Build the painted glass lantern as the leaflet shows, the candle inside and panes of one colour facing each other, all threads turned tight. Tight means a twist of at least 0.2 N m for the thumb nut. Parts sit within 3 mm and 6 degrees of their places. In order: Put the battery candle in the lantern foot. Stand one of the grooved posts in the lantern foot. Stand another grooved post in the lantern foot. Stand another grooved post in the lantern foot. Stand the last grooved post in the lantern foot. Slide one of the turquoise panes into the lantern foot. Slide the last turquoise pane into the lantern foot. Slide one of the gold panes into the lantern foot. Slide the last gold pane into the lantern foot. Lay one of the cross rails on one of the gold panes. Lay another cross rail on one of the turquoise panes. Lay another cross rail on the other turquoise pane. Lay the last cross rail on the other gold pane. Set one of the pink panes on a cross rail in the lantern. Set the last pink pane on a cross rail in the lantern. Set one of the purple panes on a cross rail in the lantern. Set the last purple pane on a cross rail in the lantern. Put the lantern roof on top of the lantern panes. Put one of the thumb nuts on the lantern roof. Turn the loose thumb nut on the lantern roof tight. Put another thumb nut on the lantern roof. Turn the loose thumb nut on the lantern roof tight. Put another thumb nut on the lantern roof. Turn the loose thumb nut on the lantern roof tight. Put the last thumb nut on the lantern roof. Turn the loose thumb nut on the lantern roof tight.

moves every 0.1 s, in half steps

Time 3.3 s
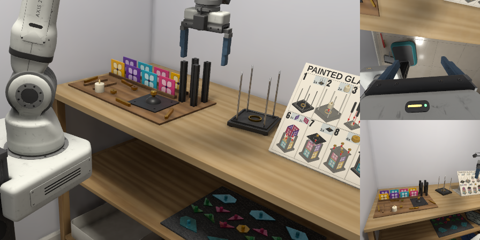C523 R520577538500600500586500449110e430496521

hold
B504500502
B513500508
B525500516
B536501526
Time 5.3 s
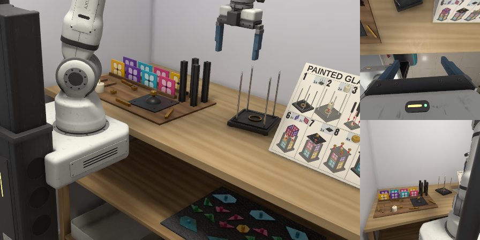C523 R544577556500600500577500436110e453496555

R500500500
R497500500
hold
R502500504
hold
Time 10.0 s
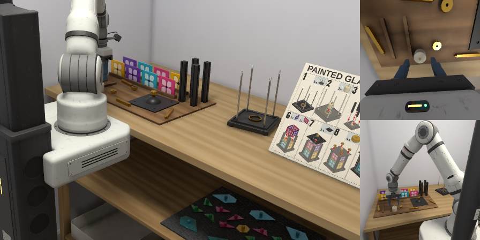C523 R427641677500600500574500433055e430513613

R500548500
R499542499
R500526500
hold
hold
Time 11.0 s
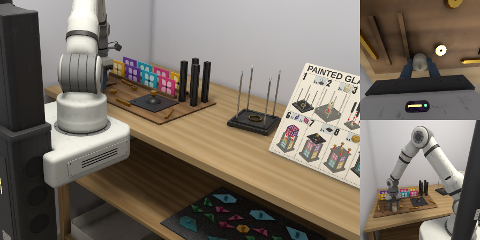C523 R427649677500600500574500433036e430518618

hold
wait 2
R500470500
R504436498
R522400490501498501500
R544386481500496500500
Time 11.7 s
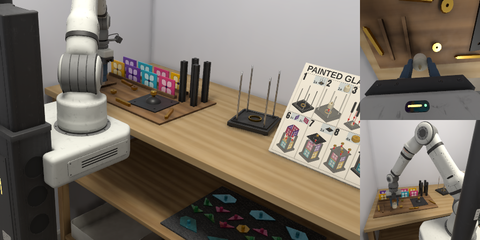C523 R428638676499600500574500433036e431512611

R571388470500496500500
R590402463499496499500
R607418457499496499500
R614430455499494499500
R619440452500494500500
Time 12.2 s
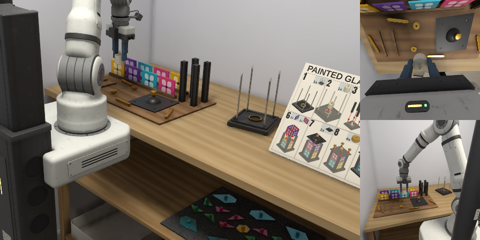C523 R451614667499600500577501436036e440502591

R622446452499494499500
R626452450499494499500
R626456450499494499500
R629460450500494497500
R631464448500494497500
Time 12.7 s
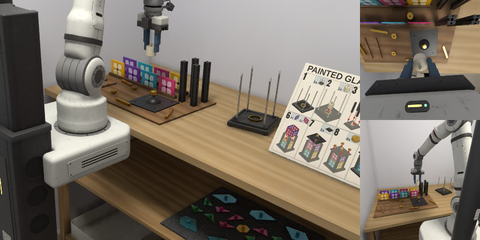C523 R482602654499600500580501440036e446499580

R632468450499494499500
R632470450499494499500
R632474450499494499500
R632476447499494499500
R633478448499494499500
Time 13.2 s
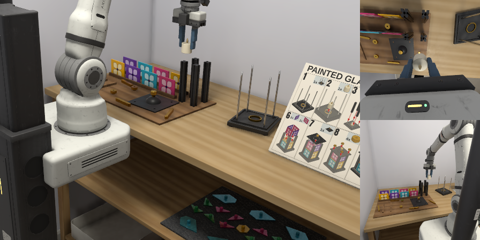C523 R514594641499600500583501445036e456500578

R635478450500494497500
R635482450500494497500
R635484447499494499500
R636490448500494500500
R636498448500494500500
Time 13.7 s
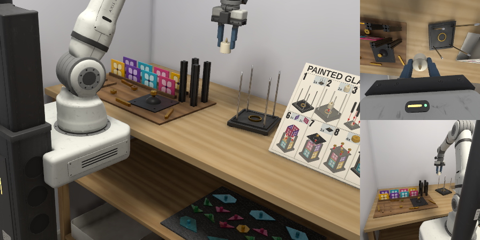C523 R548590628499600500586501449036e472505579

R633512448
R625526452500496497500
R593542466
R557550479
R524536492499500499500
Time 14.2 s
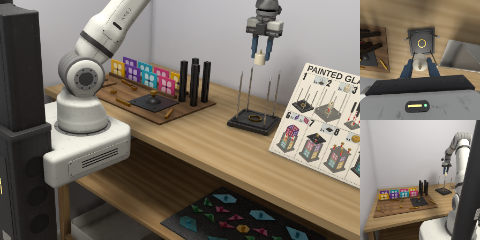C523 R574597617499600500588501452036e490516580

hold
R500502500
hold
hold
R501526501
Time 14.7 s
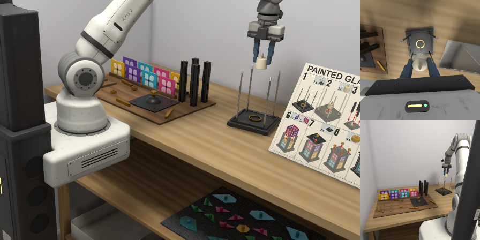C523 R574599617500600500588500452036e491517581

R504556501
R504592501
R503610500
R500622500
R500620500
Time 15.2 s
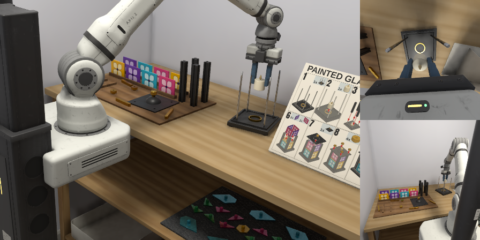C523 R575621617499600500588500452036e498523583

R500604500
R500582500
R500546500
hold
hold
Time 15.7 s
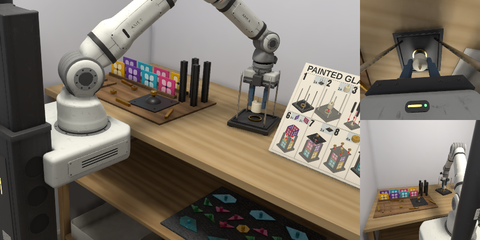C523 R575638617500600500588500452036e503529586

hold
hold
R499514499
R497526500
R497534500
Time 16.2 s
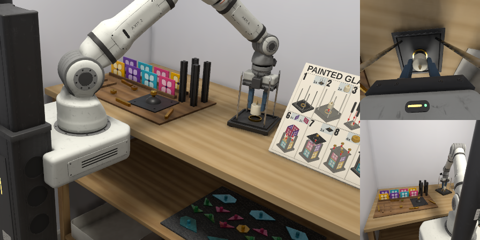C523 R575642617500600500588500452036e504530586

R500530500
R500524500
R500518500
R500512500
hold
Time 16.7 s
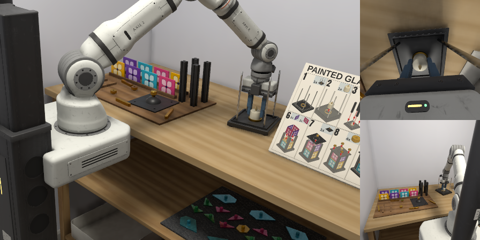C523 R575647617500600500588500452036e506532587

hold
R500500500500500500514
hold
hold
hold
R500500500
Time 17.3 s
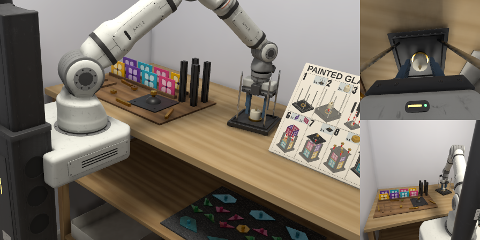C523 R575647617500600500588500452050e506532587

hold
hold
R500468500
R500432500
R500392500
R499372499
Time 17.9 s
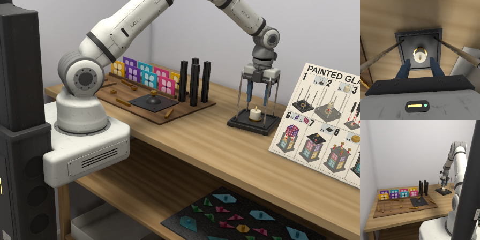C523 R575635617500600500588500452050e502527585

R500360500
R497362500
R493374505
R485390513500502500489
R458422543500506500500
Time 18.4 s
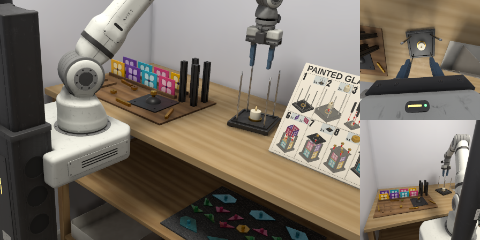C523 R574603618500600500587500451049e492517581

R430454571500512500500
R409488591499514501500
R404506597500516500500
R403518598500516500500
R401522597501516501500
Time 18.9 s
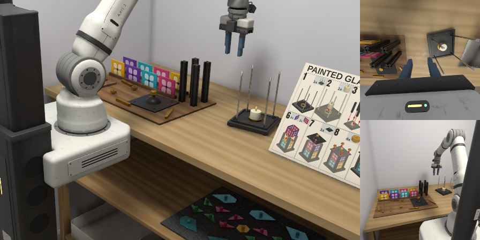C523 R550599642501600499580499440039e480512588

R401528597501514501500
R408530592501514501500
R426532576501510501500
R446530554501506501500
R473520527
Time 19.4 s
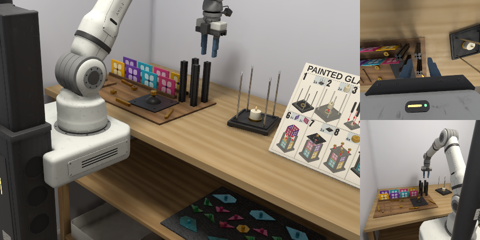C523 R533606660500600500575500433039e473513597

R489506509500502500500
hold
hold
hold
R504524501
R507548504
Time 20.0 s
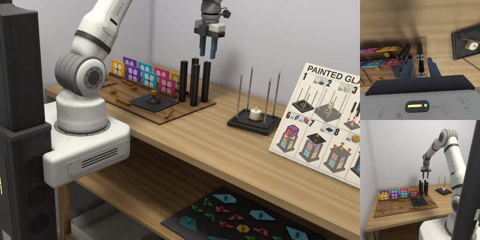C523 R532610662500600500574500433039e473513598

R504562504
R501554501
R499532499
hold
hold
R500500500500500500470
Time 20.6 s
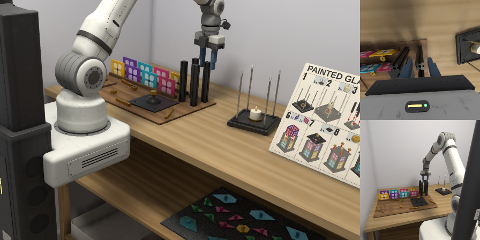C523 R532619662500600500574500433039e476516601

R500500500
hold
hold
hold
hold
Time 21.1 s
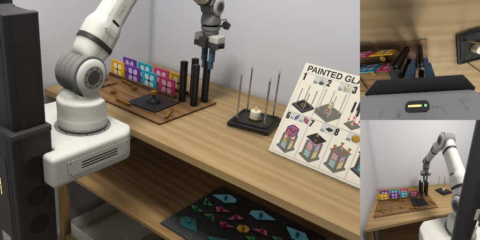C523 R532619662500600500574500433020e476516601

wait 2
R500474500
R500448500
R503420497
R507406493500498500500
R526392480500492500500
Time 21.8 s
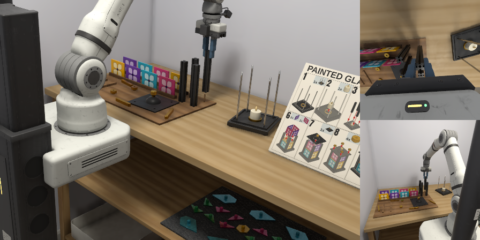C523 R533605662500600500574500433020e473513598

R545386465500486500500
R564388450500484500500
R572396444500484500500
R579404440500484500500
R582410437500484500500
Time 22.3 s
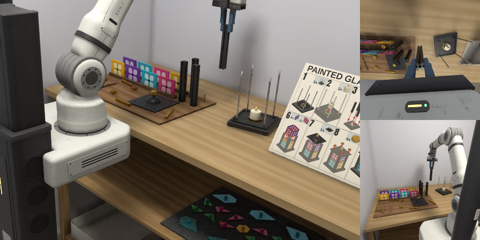C523 R548578650500600500582500443019e476511590

R583422435500484500500
R579436440500486500500
R561472453
R540502471499496499500
R516514488
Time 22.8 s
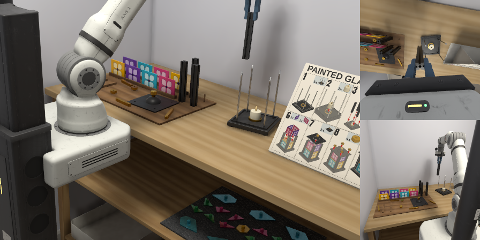C523 R564566637499600500587501451019e486516588

hold
hold
R500498500
hold
R504500498
R508500497498500496500
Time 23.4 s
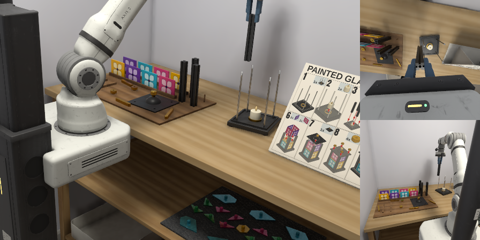C523 R566568636500600500588500452019e486516588

R514502494498500493500
R514504494497500492500
R511510494497500494500
R507516498
R500522500
